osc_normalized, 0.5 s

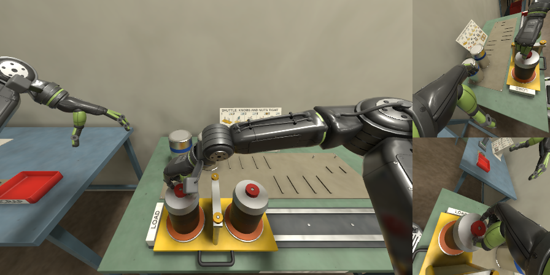R 372 81 250, 2 0 -100, 33 94 0, 29, tips 16 17 124, 15 76 126, 6 45 69, -10 41 62, -21 40 55. L 480 333 370, -19 -15 -97, -64 77 1, 96, tips 15 24 116, 21 -118 116, 4 -119 118, -13 -119 114, -28 -116 94. Base. Head 0 34. Camera 111 2 621, 82 0 -57, 0 -100 0

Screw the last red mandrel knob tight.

[0.000, 0.000, 0.000, 0.000, 0.000, 0.000, 0.88, -0.051, 0.114, 0.000, 0.062, -0.115, -0.012, 0.000, 0.000, 0.000, 0.000, 0.000, 0.000, 0.000, 0.000, 0.000, 0.000, 0.000, 0.000, 0.000, 0.000, 0.000, -1.00, 0.000, 0.000, 0.000, 0.000, 0.000, 0.000, 0.000, 0.000, 0.000, 0.000, 0.000, 0.000, 0.000, 0.000, 0.000, 0.000, 0.000, 0.000, 0.000, 0.000]
